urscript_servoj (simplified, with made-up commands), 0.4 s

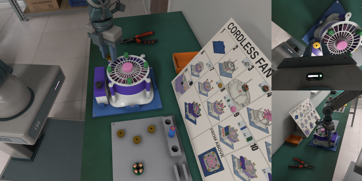R joints 0 11 24 117 -5 54 -37, 439 144 123, 0 0 -100, 89 -45 0, 31. Torso joints 365. Camera 605 -335 542, -10 61 -78, 99 10 -5
servoj([0.0065, 0.1855, 0.4105, 2.0392, -0.0921, 0.9357, -0.6472])
rq_move(183)
set_torso([0.365])

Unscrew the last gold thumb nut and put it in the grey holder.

servoj([-0.1066, 0.1782, 0.2844, 2.0367, -0.0601, 0.9356, 0.3027])
rq_move(184)
